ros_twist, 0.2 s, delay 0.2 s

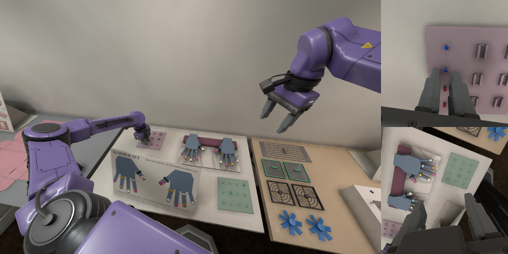R 498 -96 423, 0 0 -100, -71 -71 1, 60. L 469 494 38, 0 0 -100, 100 9 0, 17. Base. Camera 124 32 707, 63 27 -73, 40 -92 0

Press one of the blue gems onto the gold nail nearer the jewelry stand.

right_twist: {linear: {x: 0.000, y: 0.000, z: 0.000}, angular: {x: 0.00, y: 0.00, z: 0.00}}
right_gripper: {position: 0.060}
left_twist: {linear: {x: 0.002, y: 0.000, z: -0.016}, angular: {x: 0.00, y: 0.00, z: 0.00}}
left_gripper: {position: 0.017}
cmd_vel: {linear: {x: 0.000, y: 0.000}, angular: {z: 0.00}}
